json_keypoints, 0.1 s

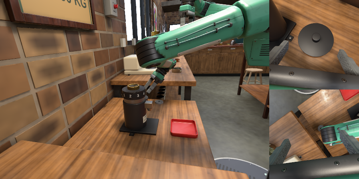R 424 18 467, 0 0 -100, 0 100 0, 110. L 599 176 140, 45 50 -74, 68 -73 -9, 110. Camera 119 901 429, 59 -74 -32, -79 -61 -6
{"right": {"points": [424.0, 17.7, 586.9, 423.7, -47.2, 466.9, 423.7, 82.8, 466.9]}, "left": {"points": [545.3, 115.9, 228.4, 642.7, 128.9, 133.7, 554.9, 224.0, 145.6]}}

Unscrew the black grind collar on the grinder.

{"right": {"points": [423.9, 18.8, 586.8, 423.7, -46.2, 466.8, 423.8, 83.8, 466.8]}, "left": {"points": [545.2, 143.3, 285.5, 625.7, 141.0, 175.4, 553.6, 247.0, 197.2]}}
